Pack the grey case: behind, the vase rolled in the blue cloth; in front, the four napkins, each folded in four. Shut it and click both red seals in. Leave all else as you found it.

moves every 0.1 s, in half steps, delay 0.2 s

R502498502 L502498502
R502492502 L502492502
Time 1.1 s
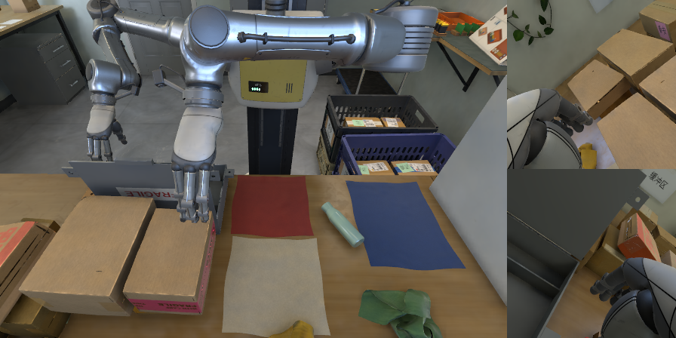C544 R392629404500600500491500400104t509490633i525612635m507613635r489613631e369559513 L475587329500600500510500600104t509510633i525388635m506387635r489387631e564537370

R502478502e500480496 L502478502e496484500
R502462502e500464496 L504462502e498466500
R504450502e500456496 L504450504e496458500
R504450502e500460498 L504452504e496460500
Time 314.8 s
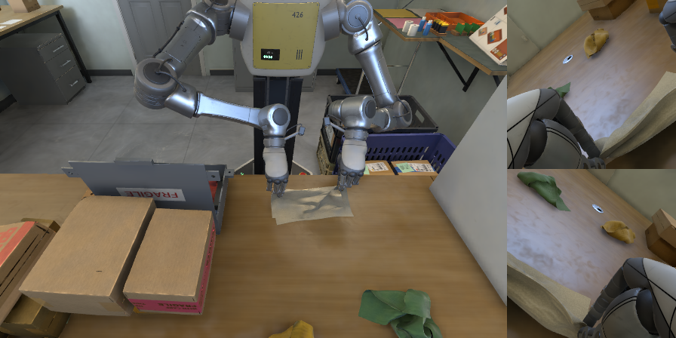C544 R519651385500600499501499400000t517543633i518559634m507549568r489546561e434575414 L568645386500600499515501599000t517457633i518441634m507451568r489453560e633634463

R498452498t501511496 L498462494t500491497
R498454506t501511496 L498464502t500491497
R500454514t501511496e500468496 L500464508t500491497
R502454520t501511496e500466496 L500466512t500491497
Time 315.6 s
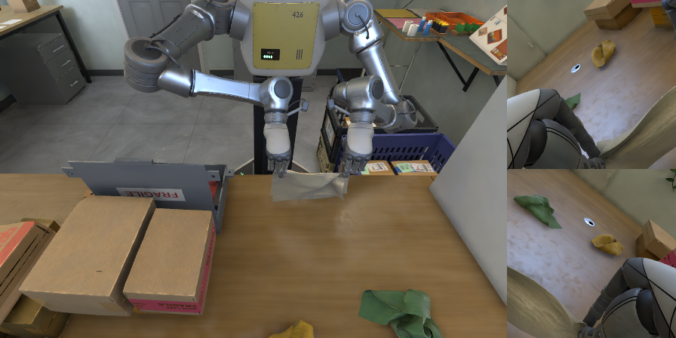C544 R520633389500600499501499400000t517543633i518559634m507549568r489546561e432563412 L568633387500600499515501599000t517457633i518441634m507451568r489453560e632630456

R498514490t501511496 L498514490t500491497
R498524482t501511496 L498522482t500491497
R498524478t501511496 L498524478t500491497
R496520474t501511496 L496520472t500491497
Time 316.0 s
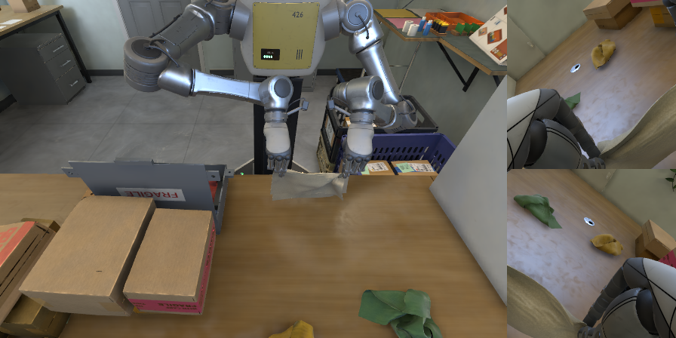C544 R520636387500600500501500400000t517543633i518559634m507549568r489546561e432564412 L568635385500600499515501599000t517457633i518441634m507451568r489453560e632630456

R496516468t501511496 L496516468t500491497
R496512462t501511496e502500500 L496512464t500491497e496492482
R496510460t501511496e504496498 L496512460t500491497
R496510460t501511496 L496514460t500491497
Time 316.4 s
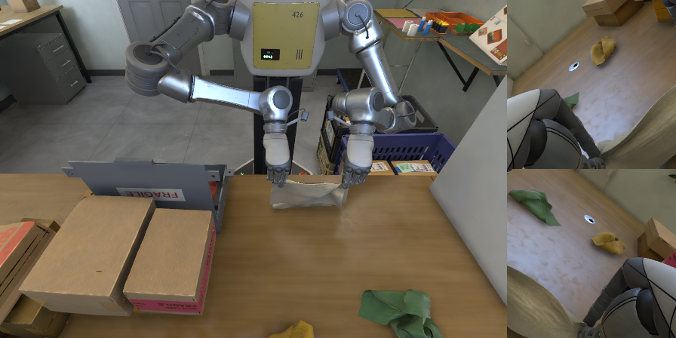C544 R519640380500600500501500400000t517543633i518559634m507549568r489546561e432566413 L567639378500600499515501599000t517457633i518441634m507451568r489453560e631630454

R494514464t501511496 L496514462t500491497
R494516466t501511496 L496514466t500492497
R496516468t501511496 L498516470t500492497
R496516470t501511496 L498518470t500491497
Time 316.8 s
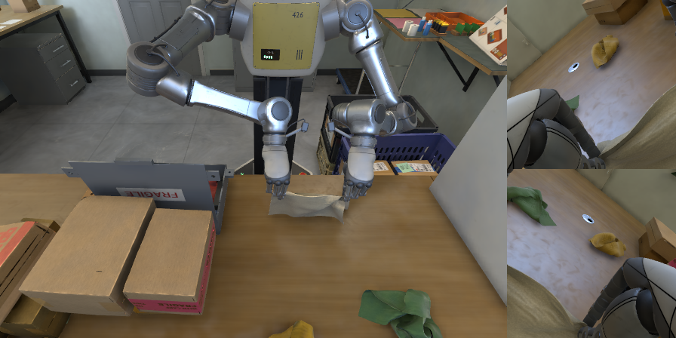C544 R518644370500600500501500400000t517543633i518559634m507549568r489546561e433567412 L566643368500600500515500599000t517457633i518441634m507451568r489453560e628629450

R498516472t501511496 L496518472t500491497
R498518474t501511496 L496518474t500491497
R496518476t501511496e510510498 L498518476t500491497
R496516480t501511496e508504498 L498516480t500491497
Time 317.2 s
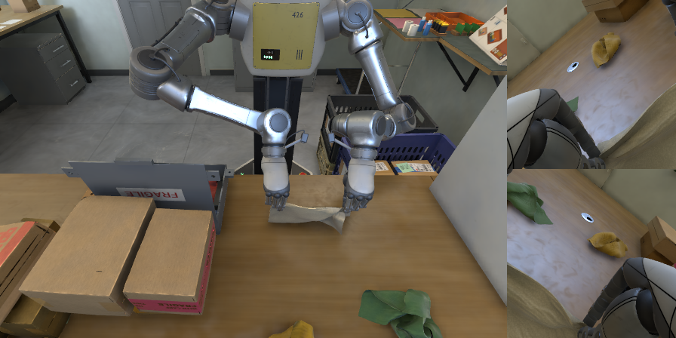C544 R518647364500600500501500400000t517543633i518559634m507549568r489546561e434569412 L565647362500600500515500599000t517457633i518441634m507451568r489453560e626628448

R498512484t501511496e510510498 L498512484t500491497
R498510488t501511496e506512500 L498510488t500491497
R498506492t501511496 L498506492t500491497
R500502496t501511496 Lt500491497
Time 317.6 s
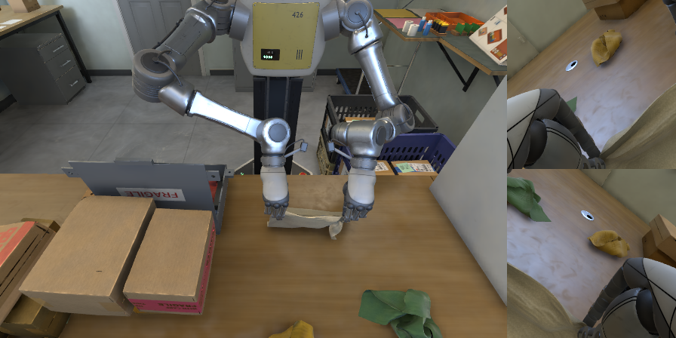C544 R517651360500600500501500400000t517543633i518559634m507549568r489546561e436571412 L565651358500600499515501599000t517457633i518441634m507451568r489453560e625628447

R500500502t501511496 L500500500t500491497
Rt501511496 Lt500491497
Rt501511496 Lt500491497
Rt501511496 Lt500491497
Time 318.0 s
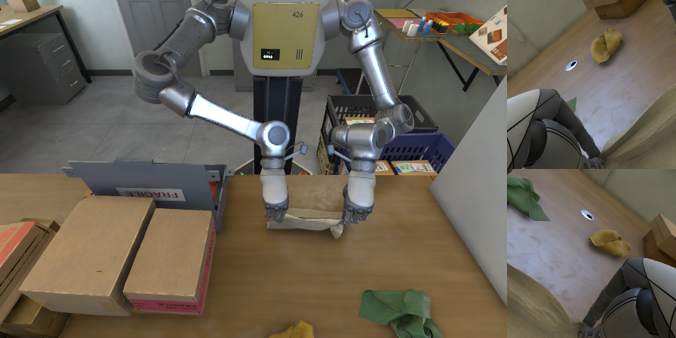C544 R517651360500600500501500400000t517543633i518559634m507549568r489546561e436571412 L565651357500600499515501599000t517457633i518441634m507451568r489453560e624628447

R500500498t501511496 L498500500t500491497
R498504494t501511496 L498504496t500491497
R498510488t501511496 L498508488t500491497
R498512484t501511496 L498512482t500491497
R498514480t501511496 L498514480t500491497
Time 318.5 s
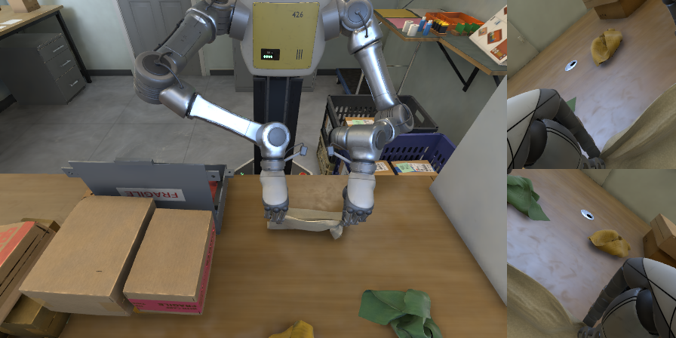C544 R517653358500600500501500400000t517543633i518559634m507549568r489546561e436572412 L565653356500600499515501599000t517457633i518441634m507451568r489453560e624628446

R496516476t501511496 L498516478t500491497
R496518476t501511496 L498518476t500491497
R498518476t501511496 L498516476t500491497
R498516476t501511496e518510496 L496516476t500491497
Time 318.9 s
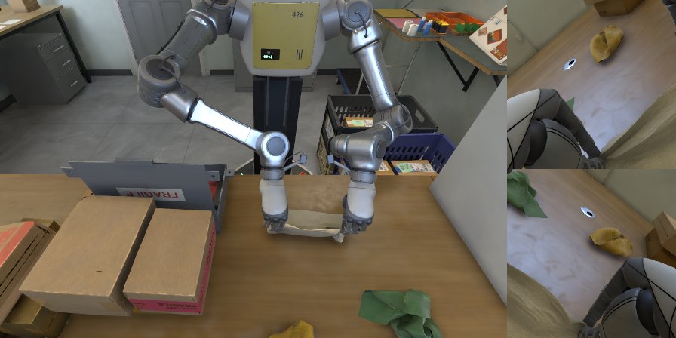C544 R516657353500600500501500400000t517543633i518559634m507549568r489546561e438575412 L564657351500600500515500599000t517457633i518441634m507451568r489453560e621628444

R496516476t501511496e518510496 L496516478t500491497
R496516478t501511496e516512498 L498516478t500492497
R498516480t501511496 L498514478t500492497
R498512482t501511496 L498512480t500491497
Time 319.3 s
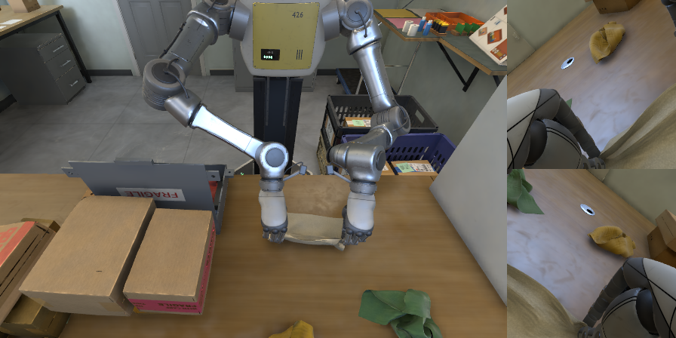C544 R516661347500600500501500400000t517543633i518559634m507549568r489546561e441577412 L564661345500600500515501599000t517457633i518441634m507451568r489453560e618627442

R496510482t501511496 L498510482t500491497
R498506484t501511496 L498506486t500491497
R498504488t501511496 L498504488t500491497
R498500492t501511496 L500500492t500491497
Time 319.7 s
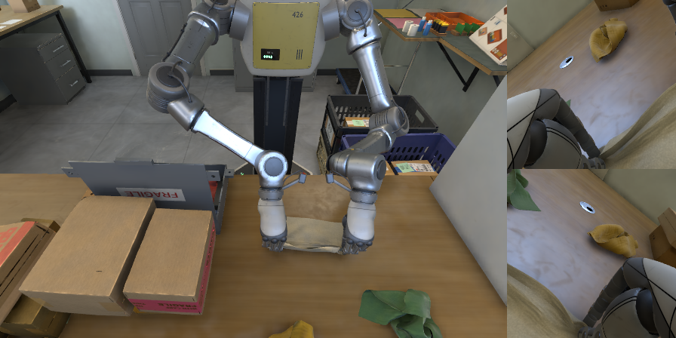C544 R515663343500600500501500400000t517543633i518559634m507549568r489546561e443579411 L563663341500600499515501599000t517457633i518441634m507451568r489453560e616626439

R498500494t501511496 L500498494t500491497
Rt501511496 Lt500491497
Rt501511496 Lt500491497
Rt501511496 Lt500491497
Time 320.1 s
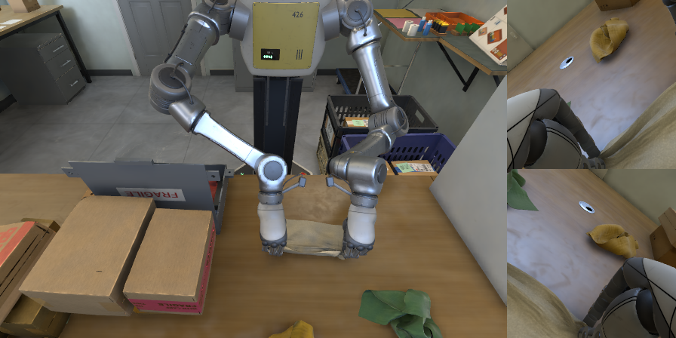C544 R515664341500600500501500400000t517543633i518559634m507549568r489546561e444579411 L563664339500600499515501599000t517457633i518441634m507451568r489453560e615626438

Rt501511496 Lt500491497
Rt501511496r499500499 Lt500492497
R500498500t500509497i501492497m500500502r500499501 L498500500t500494498i501506498m500500502r500501502
R498498496t500502499i501498499m500499505r500498505 L498500496t500499500i500501500m500499504r500502505
R498498494t499494501i499505501m500500507r500498508 L498498494t499506501i499494501m500503508r500504508
R498496494i499504501m500499509r500500507 L498496494t499505501i499495501m500501507r500502508
R500496494t499491501i499507501r500499506 L498496496t499508501i499493501r500501506
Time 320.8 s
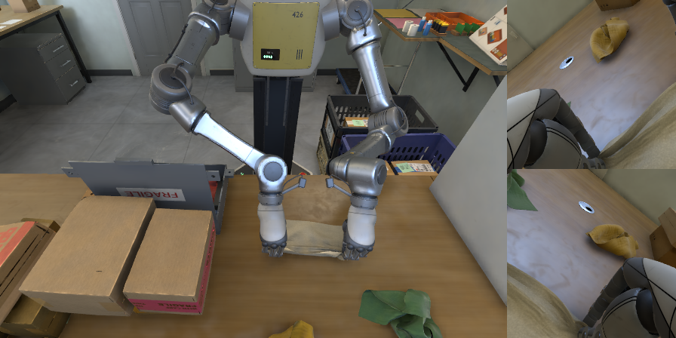C544 R515664340500600500501500400000t517542633i518560635m507548573r489544566e444579411 L563664338500600499515501599000t517458634i518440635m507452572r489456565e614626438

R500498496t500497500i500502500m500499504 L500498496t500502500i500498500m500500502
R500498496t499496500i499504500 L500498494t499504500i499496500m500500502
R498498496t500499500i500501500m500500501 L498496494t500501500i500499500m500500502
R498496494t499496500i499505500 L498496494t499504500i499496500m500500502
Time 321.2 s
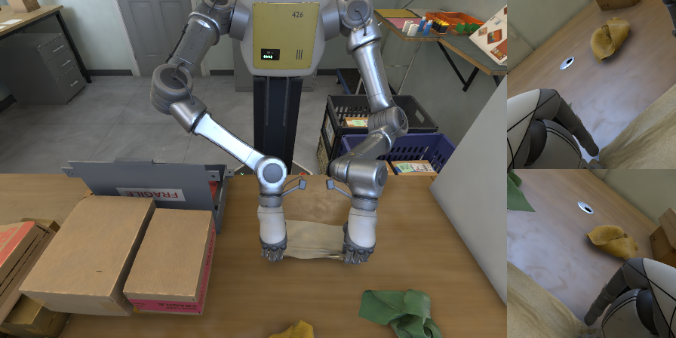C544 R515664339500600500501500400005t516535634i517566635m507547580r489543571e445579411 L563664337500600499515501599005t516465634i517435635m507453577r489457571e614625437

R498496494t499493500i500507500 L498496494t499506500i500494500
Rt499491500i500509500 Lt499509500i500490500m500501501
hold
hold
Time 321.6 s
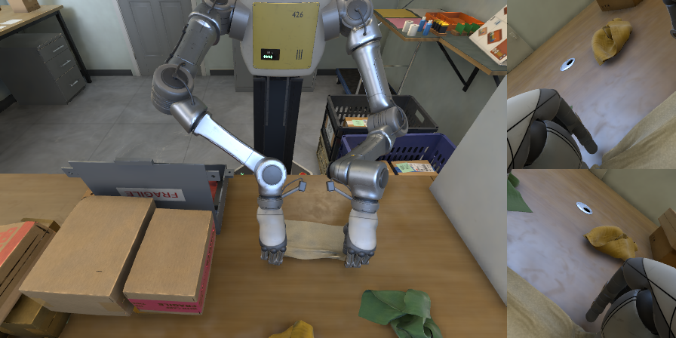C544 R515664337500600500501500400016t515528634i517573635m507547580r489543571e446579411 L563664335500600499515501599015t515471634i517428635m507453580r489457571e613624436

R500498502
R500498502
R500492502 L500492502
R500484502 L500484500
R498474500e502482494 L500474500
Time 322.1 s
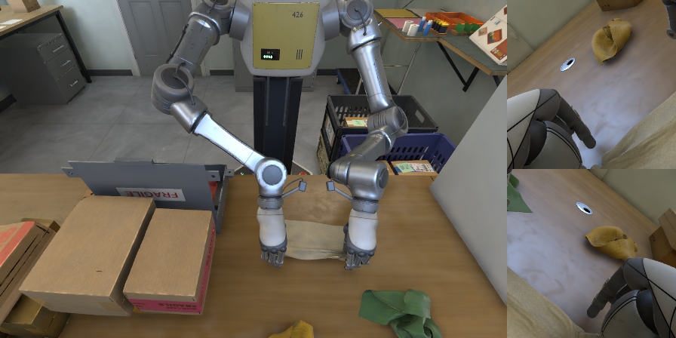C544 R515664337500600500501500400021t514525634i517576635m507547580r489543571e446579411 L563664335500600499515501599020t514475634i517423635m507453580r489457571e613624436

R498466500e500476494 L498466500
R500462500e498474496 L498462500
R500462502 L500460502
R500466508500496500500 L502464508500506500500
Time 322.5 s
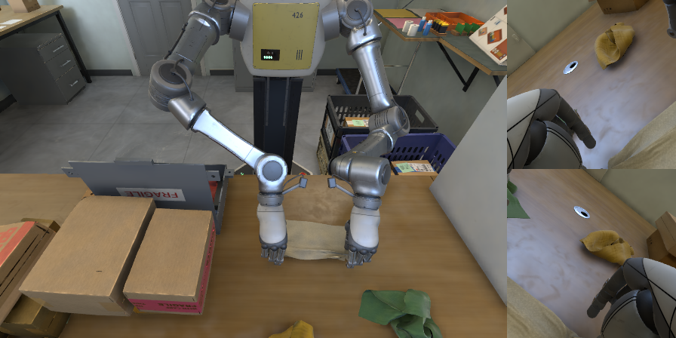C544 R515658337500600499501499400021t514525634i517576635m507547580r489543571e445574410 L563658335500600499515501599020t514475634i517423635m507453580r489457571e614622434

R500470516500488500500 L502468514500514500500
R500472530500484500500 L506474526500518500500
R504474546500484500500 L510476540500520500500e540490512
R506476560500484500500 L514478556500520500500
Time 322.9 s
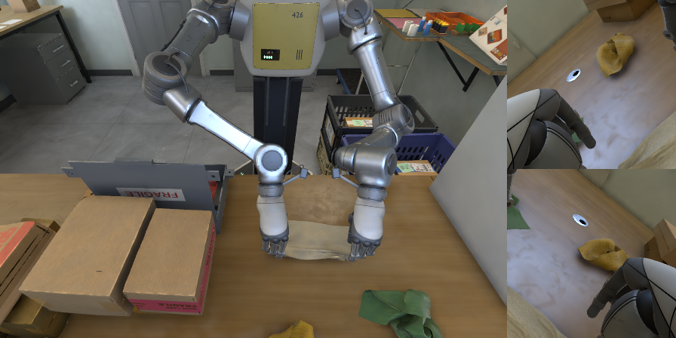C544 R515651339500600499507499400021t514525634i517576635m507547580r489543571e440569410 L563651337500600499521501598020t514475634i517423635m507453580r489457571e618620434

R508480570500484500500e470484508 L516478566502520500500
R508486574502486500500e472484508 L516484568502518500500
R506490572502488500500e476492508 L514490564502516500500
R506494560502490500500e484500506 L512494554502512500500
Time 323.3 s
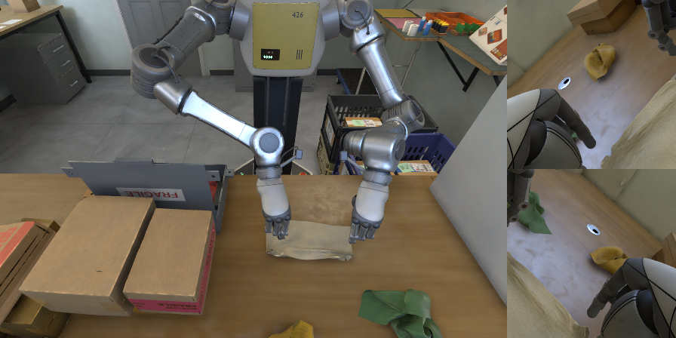C544 R517647352500600498519498402021t514525634i517576635m507547580r489543571e433566412 L566647348500600499535501594020t514475634i517423635m507453580r489457571e629620441

R504498546502494500500e490500504 L508496540502508500500
R502500526500496500500 L504498522
L500498508
hold
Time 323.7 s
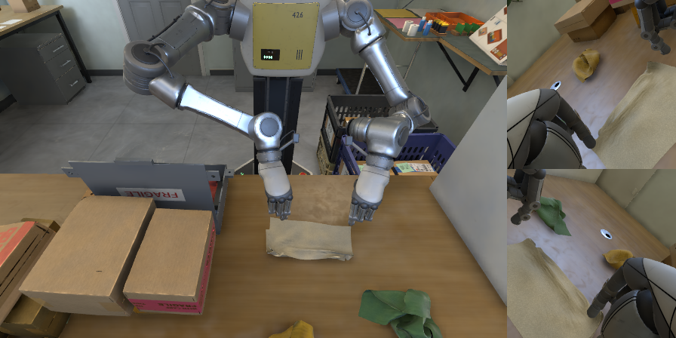C544 R518646363500600499525499403021t514525634i517576635m507547580r489543571e430566413 L569646359500600499543501590020t514475634i517423635m507453580r489457571e635621446

R498498502
L500498502500502500500
R500498504500498500500 L498498504500504500500
R502500502500494500500 L496498502500508500500
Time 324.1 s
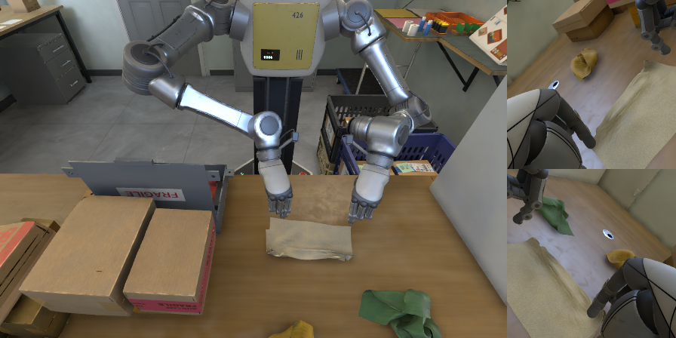C544 R518646364500600499525499403021t514525634i517576635m507547580r489543571e430566413 L569646359500600500543500590020t514475634i517423635m507453580r489457571e635621446

R502500502500488500500 L494500502500514500500
R502502504500482500500i500501500 L494504502500520500500t500501500
R502506504500478500500 L492506500500524500500
R502508504500476500500 L490506500500528502500
